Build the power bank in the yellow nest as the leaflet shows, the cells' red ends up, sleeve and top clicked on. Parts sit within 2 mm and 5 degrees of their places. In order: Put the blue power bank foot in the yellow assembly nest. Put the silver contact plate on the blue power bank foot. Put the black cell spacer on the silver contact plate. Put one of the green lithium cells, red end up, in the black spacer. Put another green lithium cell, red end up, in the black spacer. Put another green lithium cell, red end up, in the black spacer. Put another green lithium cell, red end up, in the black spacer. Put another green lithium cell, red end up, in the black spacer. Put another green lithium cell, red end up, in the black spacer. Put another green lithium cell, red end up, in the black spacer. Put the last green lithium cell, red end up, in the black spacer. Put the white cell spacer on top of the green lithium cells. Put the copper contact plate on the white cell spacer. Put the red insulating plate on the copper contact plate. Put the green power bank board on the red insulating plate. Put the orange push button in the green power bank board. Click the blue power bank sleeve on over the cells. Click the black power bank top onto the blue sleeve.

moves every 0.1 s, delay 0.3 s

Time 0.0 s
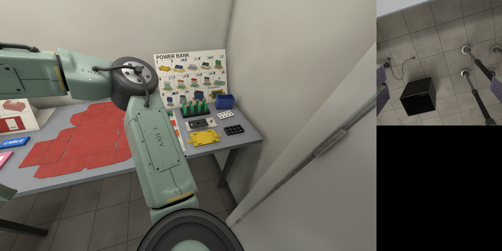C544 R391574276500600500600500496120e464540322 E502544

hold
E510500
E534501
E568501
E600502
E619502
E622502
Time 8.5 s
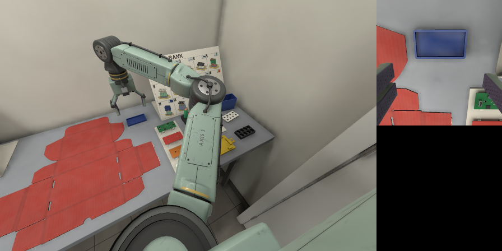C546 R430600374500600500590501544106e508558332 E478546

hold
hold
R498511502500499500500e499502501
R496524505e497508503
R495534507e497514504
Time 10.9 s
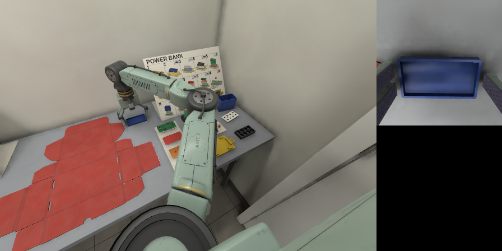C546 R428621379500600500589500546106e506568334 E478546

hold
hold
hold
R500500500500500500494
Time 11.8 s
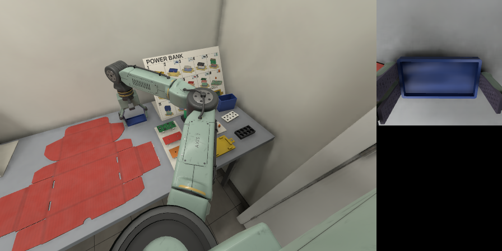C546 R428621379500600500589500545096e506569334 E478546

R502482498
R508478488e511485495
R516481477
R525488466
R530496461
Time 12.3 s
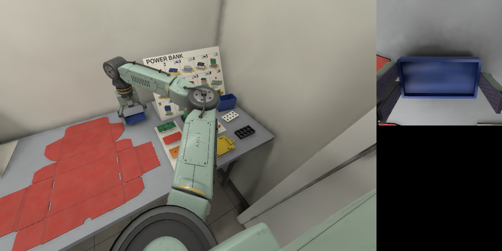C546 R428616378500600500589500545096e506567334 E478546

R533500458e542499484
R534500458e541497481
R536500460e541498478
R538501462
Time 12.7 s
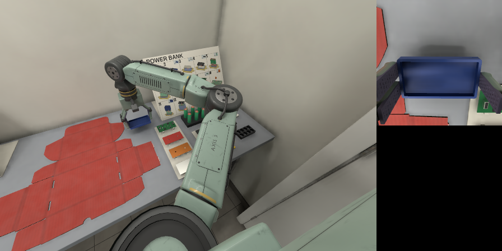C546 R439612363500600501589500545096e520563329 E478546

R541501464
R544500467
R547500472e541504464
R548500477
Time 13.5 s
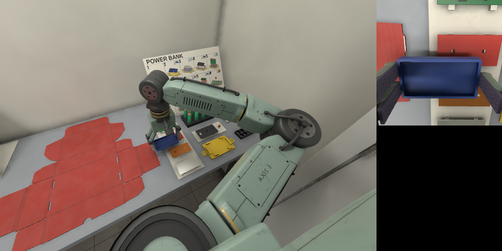C546 R475612335500600501589500545096e556565304 E478546

R553500498e521505454
R552500501e515494455
R553500504500501499500e511491458
R553500506e509501465
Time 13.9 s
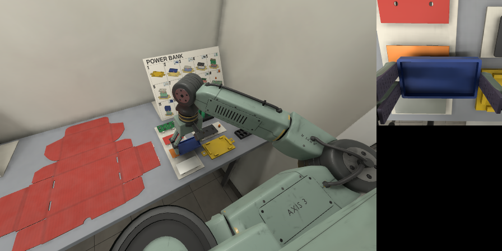C546 R498612331499600500589501545096e570566282 E478546

R548503506e507509473
R541506506e505509480
R527509504
R513511502
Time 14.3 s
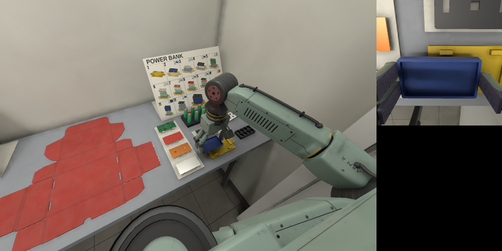C546 R520612333499600500589501545096e575566264 E478546

R505508501
hold
hold
hold
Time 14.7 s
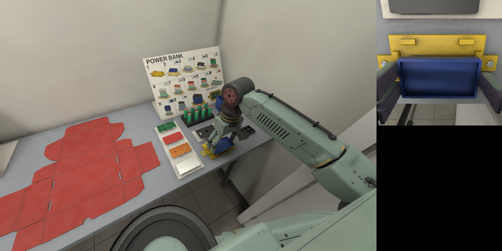C546 R531616334500600500589500545096e577569258 E478546

R497500502
R496500504
R495500505
R495499505
hold
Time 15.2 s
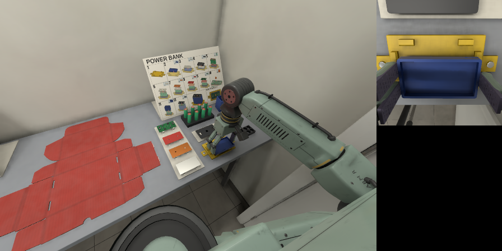C546 R530616334500600500589500545096e577570258 E478546

R499500501
hold
R500500500499499500500
hold
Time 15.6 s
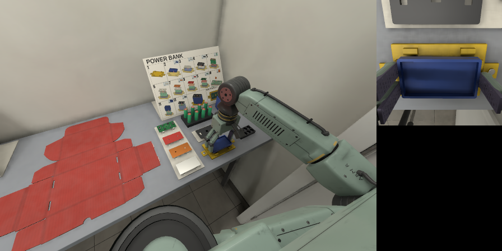C546 R528616336500600500590500545096e576569261 E478546

R500500500500500500500
hold
R500501500
R500503500
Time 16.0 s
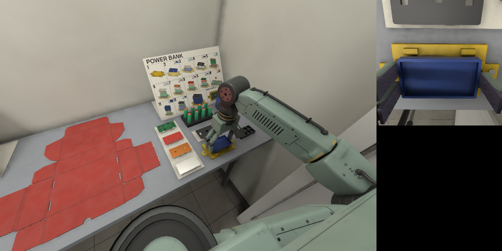C546 R528616336500600499589500545096e576569261 E478546

R500505500
R500507500
R500505500
hold
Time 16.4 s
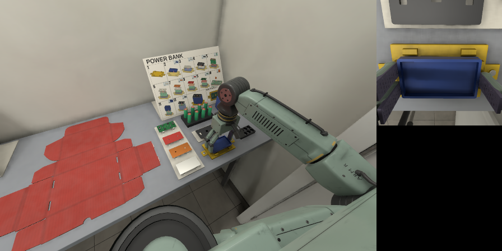C546 R528617336500600499589500545096e576570261 E478546

hold
R500500500500500501510
R500500500500500501507
hold
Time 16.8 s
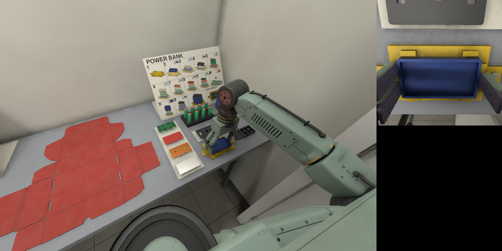C546 R528619336500600500589500545096e576571261 E478546

hold
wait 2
R497491498500500500493
R492483494e498487500
R481485487
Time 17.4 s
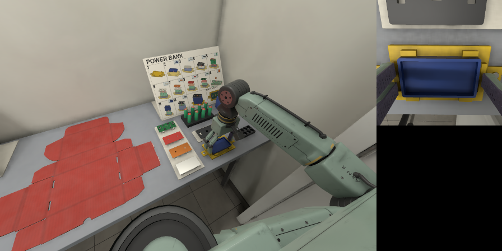C546 R528619336499600500589501545103e577571261 E478546

R471492480
R464497475
R460499472e497491506
R461499473500500500500e496488508
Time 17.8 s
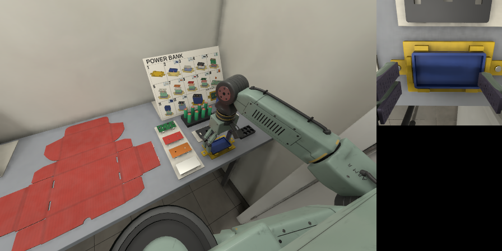C546 R524614333499600500589501545096e576568261 E478546

R462500473e496489510
R466503476
R472505481
R481508487
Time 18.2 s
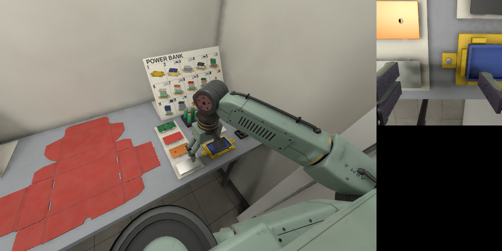C546 R508613322500600500589500545096e575564263 E478546

R489510493
R495507497
hold
hold
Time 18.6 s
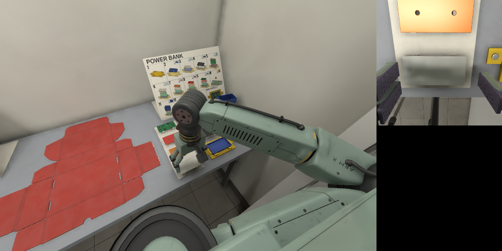C546 R496615314500600500589500545096e573562268 E478546

hold
hold
R501504501
R502507502
R501507501
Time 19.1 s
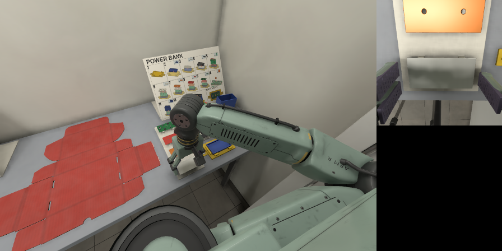C546 R495617313500600500589500545096e573563269 E478546

R500505500
hold
hold
hold
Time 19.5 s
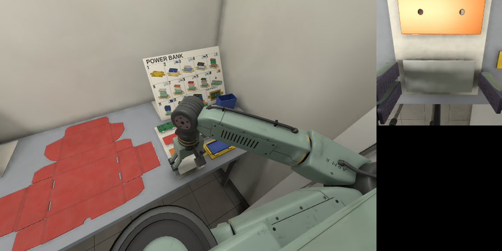C546 R495619313500600500589500545096e574564269 E478546

R501500500500500500488
hold
hold
hold
hold
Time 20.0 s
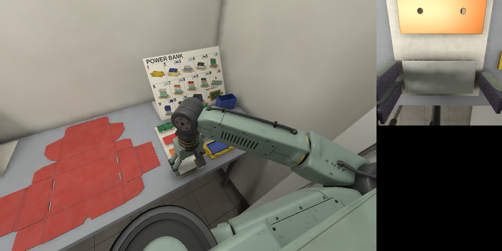C546 R495620313500600500589500545095e574564269 E478546

hold
R499500500500500500495
hold
R500500500
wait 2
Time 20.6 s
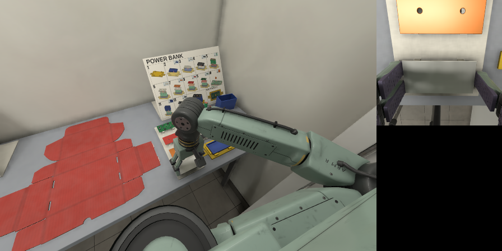C546 R495620313500600500589500545087e574564269 E478546

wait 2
R501492501
R505484504
R516483511e501494490
R528488519e503500486
R537493525e505506484
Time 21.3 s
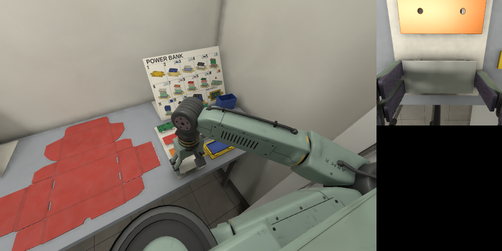C546 R495618313500600500589500545087e574564269 E478546

R541497528e504507487
R542499529
R542500529
R537503525
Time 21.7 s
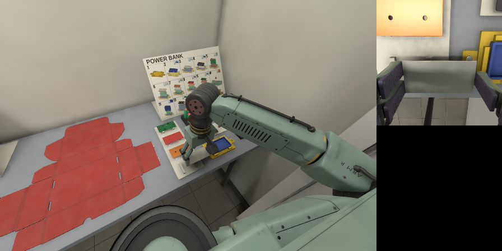C546 R506613321499600499589501545087e575564263 E478546

R530507520e501505498
R517510512
R508511506
R502508502
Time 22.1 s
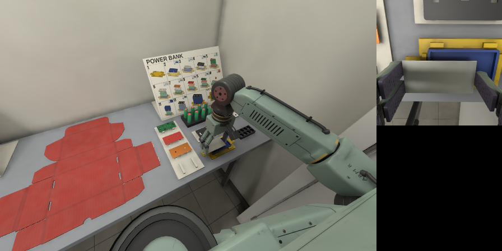C546 R524613332499600499589501545087e576568261 E478546

hold
hold
hold
hold
